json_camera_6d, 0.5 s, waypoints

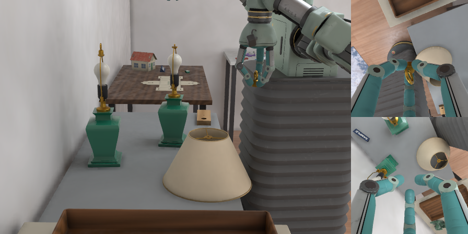R -14 -437 1600, -1 95 32, 45 29 -85, 22, tips 0 -19 147, 17 9 147, -16 10 146. L 208 -94 1149, -1 95 30, -99 4 -16, 11, tips 0 13 146, 11 -7 146, -13 -8 146. Base. Camera 1421, 1 -95 -30
{"right": {"position": [-0.014, -0.437, 1.600], "rotation": [0.894, -0.138, 0.425, 0.447, 0.288, -0.847], "gripper": 0.022, "thumb": [0.000, -0.019, 0.147], "index": [0.017, 0.009, 0.147], "middle": [-0.016, 0.010, 0.146]}, "left": {"position": [0.208, -0.094, 1.149], "rotation": [0.163, 0.300, -0.940, -0.987, 0.041, -0.158], "gripper": 0.011, "thumb": [0.000, 0.013, 0.146], "index": [0.011, -0.007, 0.146], "middle": [-0.013, -0.008, 0.146]}, "base": [0.000, 0.000, 0.000]}

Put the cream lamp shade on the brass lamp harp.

{"right": {"position": [-0.004, -0.425, 1.613], "rotation": [0.894, -0.126, 0.430, 0.448, 0.272, -0.852], "gripper": 0.038, "thumb": [0.000, -0.027, 0.147], "index": [0.024, 0.013, 0.147], "middle": [-0.023, 0.014, 0.146]}, "left": {"position": [0.211, -0.106, 1.162], "rotation": [0.161, 0.287, -0.944, -0.987, 0.035, -0.158], "gripper": 0.000, "thumb": [-0.002, 0.002, 0.140], "index": [-0.006, -0.001, 0.137], "middle": [0.006, 0.003, 0.133]}, "base": [0.002, -0.002, -0.001]}
